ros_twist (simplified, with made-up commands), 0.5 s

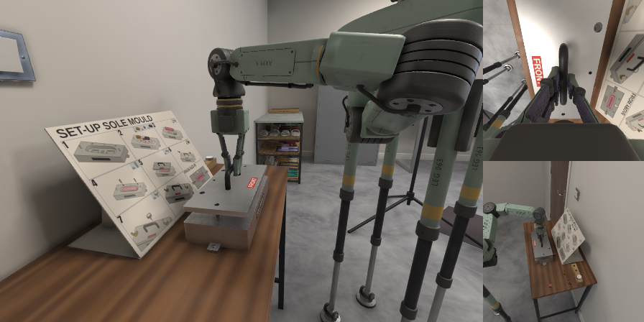R 625 -88 929, 0 0 -100, 77 -63 0, 13. Base. Camera 826 409 1109, -40 -87 -29, -90 43 -4

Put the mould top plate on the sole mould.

twist: {linear: {x: -0.002, y: 0.000, z: -0.018}, angular: {x: 0.00, y: 0.00, z: 0.00}}
gripper: {position: 0.000}
cmd_vel: {linear: {x: 0.000, y: 0.000}, angular: {z: 0.000}}
